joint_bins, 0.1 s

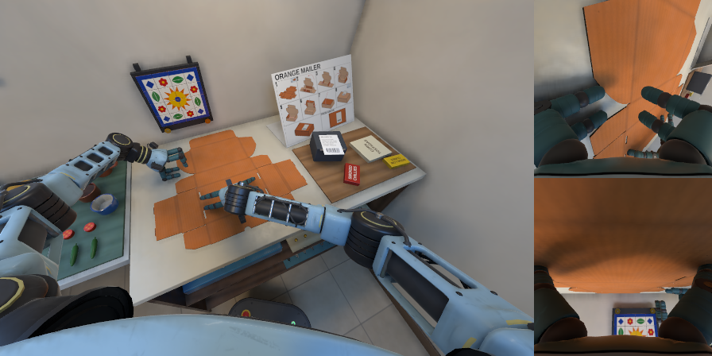R joints 53 -6 -87 75 19 -60 -33, 476 197 11, 55 37 -75, -56 83 0, 112, tips 18 -95 112, 19 94 113, -19 95 113, -19 -94 113. L joints 52 57 -63 48 124 -66 93, 561 408 18, 33 -59 -74, 40 -62 68, 40, tips 19 28 112, 19 -28 112, -19 -28 112, -19 28 113. Torso joints 734. Base. Head 8 52. Camera 123 12 578, 61 9 -79, 14 -99 0

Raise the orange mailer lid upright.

128 128 128 128 128 128 128 255 128 128 128 128 128 128 128 128 128 128 128 128 128 129 128 130 128 128 129 94 128 128 128 128 128 128 128 128 128 128 128 128 128 128 128 128 128 128
